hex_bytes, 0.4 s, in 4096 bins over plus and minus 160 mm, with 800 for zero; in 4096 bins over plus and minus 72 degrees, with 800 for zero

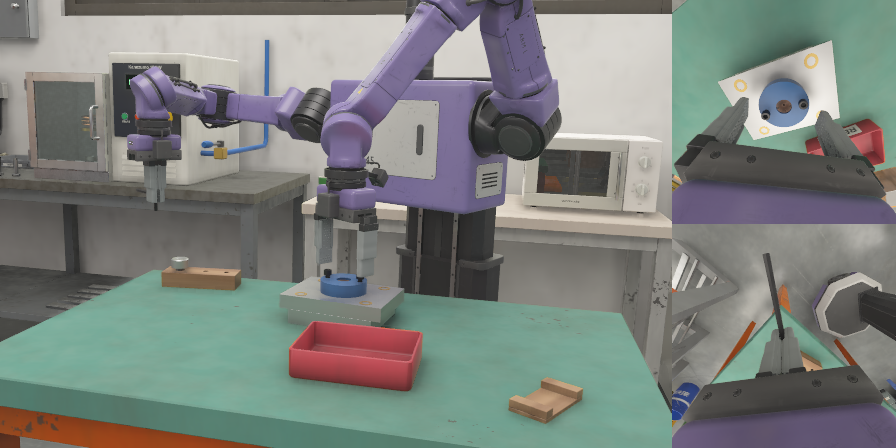R -359 209 1382, 0 100 0, 78 0 63, 5. L 20 265 1089, 0 100 0, 63 0 -78, 94. Base. Camera 360, 0 18 98, 100 -2 0

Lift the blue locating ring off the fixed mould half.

800800800800800800FEE8057FD963800800800000800800800
